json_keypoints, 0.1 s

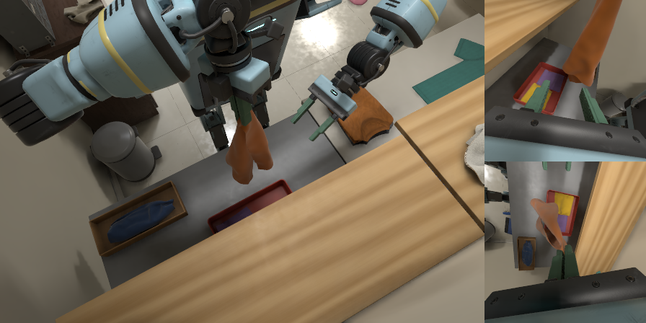R 350 -124 567, 27 -3 -96, 89 39 24, 2. L 350 40 372, 17 -85 -50, -98 -20 1, 55. Base. Camera 610 -234 1045, -35 13 -93, 47 88 -6
{"right": {"points": [317.5, -119.8, 682.5, 340.6, -128.1, 564.6, 360.1, -119.4, 569.8]}, "left": {"points": [330.2, 141.3, 432.8, 313.8, 32.1, 372.9, 387.0, 47.1, 372.1]}, "base": [0.0, 0.0, 0.000]}

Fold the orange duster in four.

{"right": {"points": [317.7, -119.8, 682.6, 340.1, -128.3, 564.5, 360.5, -119.3, 569.9]}, "left": {"points": [330.3, 141.3, 432.7, 313.8, 32.1, 372.8, 387.1, 47.1, 372.0]}, "base": [0.1, 0.0, 0.000]}
